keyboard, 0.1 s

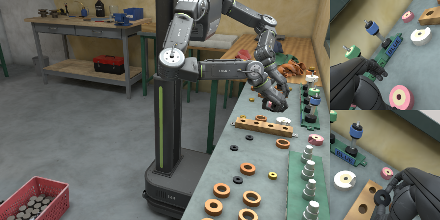R 420 465 952, 9 98 19, 90 0 -44, 15, tips 14 20 91, 14 57 92, 5 38 53, -8 36 48, -18 35 43. L 526 498 1201, 0 100 0, -73 0 69, 63, tips 13 -1 104, 20 -77 105, 5 -77 105, -8 -33 55, -18 -33 50. Base. Camera 563, 0 43 90, 100 0 0

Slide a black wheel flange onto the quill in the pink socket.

R> d17 r5 w16 x15
